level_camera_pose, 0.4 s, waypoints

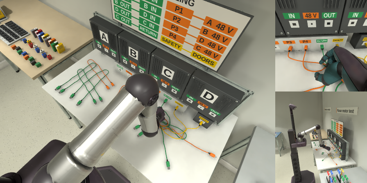R 114 879 457, -27 81 52, 86 -4 51, 16, tips 15 26 124, 15 69 126, 7 44 74, -10 41 66, -22 39 59. Base. Camera 1760, 2 83 56, 100 -3 0
R529720364473581552586496551016t500500500i500500500m500500500r500500500l500500500 B500500500

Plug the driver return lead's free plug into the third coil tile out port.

R525721360450581530548497587015t499500500i500499500l500500499
